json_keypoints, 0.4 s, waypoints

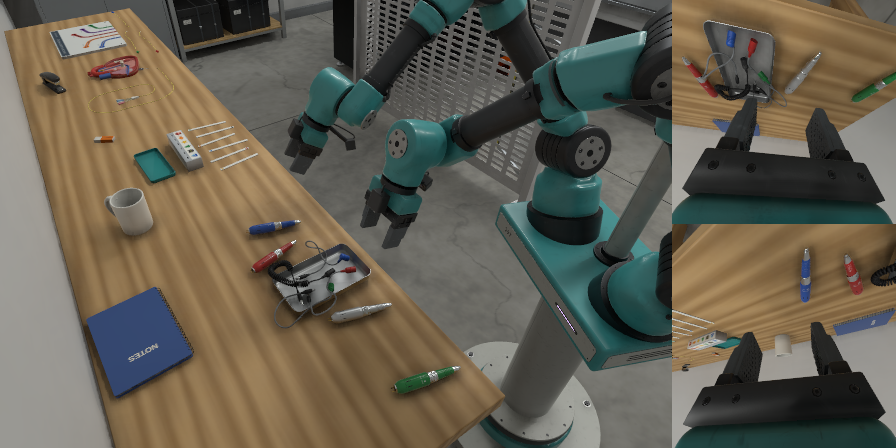R 703 -279 168, 50 4 -87, -8 100 0, 60. L 568 10 175, 30 12 -95, -40 92 -1, 60. Camera 759 630 783, -12 -73 -67, -98 18 -1
{"right": {"points": [643.3, -284.5, 271.6, 706.4, -319.3, 167.7, 700.0, -239.5, 167.9]}, "left": {"points": [531.4, -4.8, 288.0, 551.9, 46.5, 174.2, 583.7, -27.2, 175.0]}}

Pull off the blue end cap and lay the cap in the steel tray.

{"right": {"points": [637.6, -289.0, 276.8, 700.0, -323.1, 172.1, 693.6, -243.2, 173.0]}, "left": {"points": [527.1, 2.7, 293.7, 546.3, 53.0, 179.2, 578.3, -20.7, 180.4]}}
